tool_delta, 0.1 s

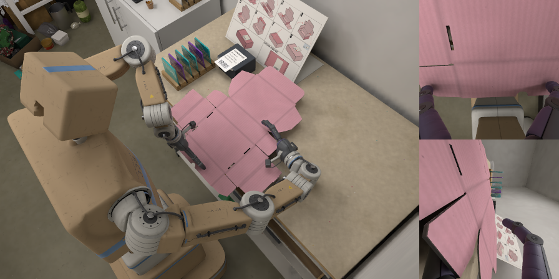R 89 1054 693, -50 11 86, -5 -99 9, 50, tips 0 -34 146, 0 33 147. L -201 1139 672, 19 97 15, 61 0 -79, 126, tips 0 100 127, 0 -102 128. Base. Camera 1968, -9 84 53, 99 11 0

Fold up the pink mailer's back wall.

R499500501500500500501i500501500 L511501470498505504500t500501499i500500499 B500500500
